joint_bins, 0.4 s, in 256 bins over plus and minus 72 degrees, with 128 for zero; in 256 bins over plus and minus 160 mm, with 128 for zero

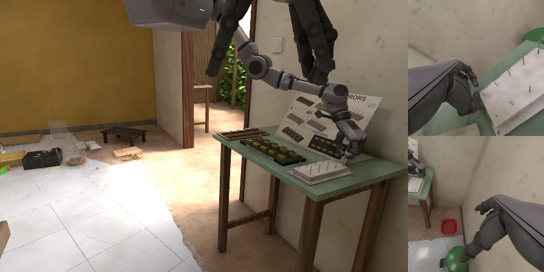R joints -25 96 92 -51 37 142, 455 -448 374, -8 16 -98, 93 37 -1, 96, tips 15 -12 123, 26 105 124, 5 106 125, -16 106 122, -40 102 103. L joints 31 3 48 34 -55 -57, 602 227 46, 0 0 -100, -74 67 0, 3, tips 16 -33 109, 22 -59 109, 5 -43 74, -11 -40 66, -27 -38 59. Torso joints 630. Base. Camera 540 -743 384, -46 83 -30, 87 49 1

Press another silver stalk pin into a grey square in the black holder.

128 128 128 128 128 128 255 128 128 128 128 128 128 128 128 128 128 128 128 128 128 128 140 128 98 137 142 113 8 128 128 128 128 128 128 128 128 128 128 128 128 128 128 128 128 128 128 128
